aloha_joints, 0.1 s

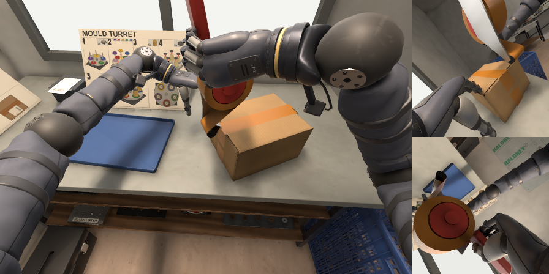R joints 68 24 -36 128 61 -69 -83, 483 28 1153, 90 44 3, -39 82 -41, 15, tips 18 33 124, 21 64 127, 4 62 126, -12 58 121, -27 56 109. L joints 77 20 -65 47 128 -81 -73, 627 41 913, -12 -43 -90, 8 90 -44, 88, tips 15 11 123, 20 -90 128, 6 -94 127, -13 -105 122, -28 -103 103. Torso joints 577. Base. Head 4 46. Camera 131 5 1289, 69 4 -72, 6 -100 0
[1.346, 0.345, -1.129, 0.815, 2.239, -1.411, -1.278, 0.92, 0.015, 0.011, 0.123, 0.020, -0.090, 0.128, 0.006, -0.094, 0.127, -0.013, -0.105, 0.122, -0.028, -0.103, 0.103, 1.186, 0.424, -0.636, 2.240, 1.062, -1.202, -1.454, 0.16, 0.018, 0.033, 0.124, 0.021, 0.064, 0.127, 0.004, 0.062, 0.126, -0.012, 0.058, 0.121, -0.027, 0.056, 0.109, 0.577, 0.000, 0.000, 0.000, 0.062, 0.800]

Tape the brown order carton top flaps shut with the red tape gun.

[1.380, 0.296, -1.127, 0.678, 2.235, -1.472, -1.331, 0.99, 0.015, 0.011, 0.124, 0.021, -0.101, 0.125, 0.004, -0.103, 0.125, -0.013, -0.105, 0.122, -0.029, -0.104, 0.103, 1.091, 0.521, -0.500, 2.196, 1.223, -1.130, -1.554, 0.00, 0.007, 0.059, 0.112, 0.020, 0.043, 0.119, 0.004, 0.052, 0.122, -0.012, 0.054, 0.119, -0.027, 0.056, 0.109, 0.579, 0.000, 0.000, 0.000, 0.061, 0.800]
